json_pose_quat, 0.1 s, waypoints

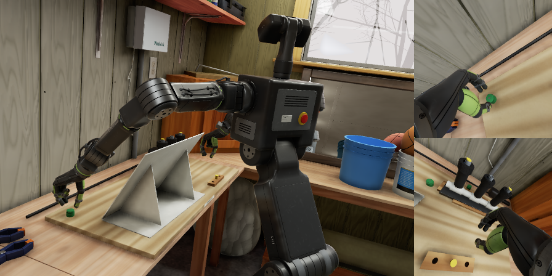R 405 6 132, -1 4 -100, 93 37 1, 25, tips 15 27 124, 24 67 125, 6 67 125, -10 40 66, -22 39 60. L 227 670 66, 0 0 -100, -76 -65 0, 32, tips 14 -23 124, 23 -70 126, 6 -70 125, -10 -40 66, -21 -39 60. Base. Camera -830 901 584, 79 -56 -24, -55 -83 12
{"right": {"position": [0.405, 0.006, 0.132], "rotation": [0.014, -0.559, -0.829, -0.013], "gripper": 0.025, "thumb": [0.015, 0.027, 0.124], "index": [0.024, 0.067, 0.125], "middle": [0.006, 0.067, 0.125], "ring": [-0.010, 0.040, 0.066], "little": [-0.022, 0.039, 0.060]}, "left": {"position": [0.227, 0.670, 0.066], "rotation": [0.000, 0.908, -0.419, 0.000], "gripper": 0.032, "thumb": [0.014, -0.023, 0.124], "index": [0.023, -0.070, 0.126], "middle": [0.006, -0.070, 0.125], "ring": [-0.010, -0.040, 0.066], "little": [-0.021, -0.039, 0.060]}, "base": [0.000, 0.000, 0.000]}

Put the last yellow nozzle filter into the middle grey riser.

{"right": {"position": [0.381, 0.001, 0.110], "rotation": [0.011, -0.559, -0.829, -0.008], "thumb": [0.014, 0.027, 0.124], "index": [0.024, 0.066, 0.125], "little": [-0.021, 0.039, 0.060]}, "left": {"position": [0.227, 0.671, 0.065], "rotation": [0.005, 0.908, -0.418, -0.001], "thumb": [0.015, -0.023, 0.124], "index": [0.023, -0.071, 0.126], "middle": [0.006, -0.071, 0.125], "little": [-0.020, -0.039, 0.059]}, "base": [0.000, -0.001, 0.000]}
